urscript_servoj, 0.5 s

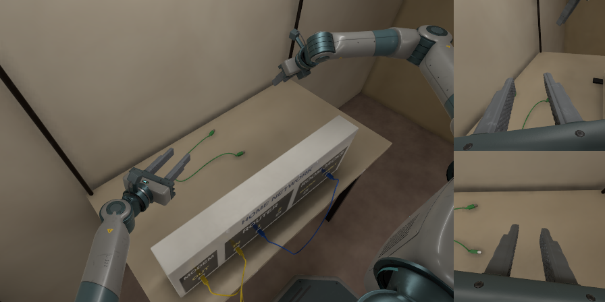R joints 90 50 -87 109 -122 82 73, 718 -307 330, 55 -13 -83, -22 -98 0, 34. L joints 75 62 -88 98 -17 30 -85, 678 198 336, 38 -90 -23, -92 -40 5, 46. Torso joints 825. Base. Camera 202 434 997, 46 -42 -78, -67 -74 0
servoj([1.5762, 0.8745, -1.5178, 1.9049, -2.1234, 1.4379, 1.2781]) # right
rq_move(187) # right
servoj([1.3044, 1.0817, -1.5384, 1.7177, -0.3004, 0.5155, -1.4910]) # left
rq_move(164) # left
set_torso([0.825])
set_base([0.000, 0.000, 0.0000])

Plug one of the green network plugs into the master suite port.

servoj([1.5769, 0.8770, -1.5173, 1.9093, -2.1235, 1.4389, 1.2798]) # right
servoj([1.3051, 1.0840, -1.5385, 1.7227, -0.3009, 0.5126, -1.4906]) # left
set_base([0.104, 0.023, 0.0073])
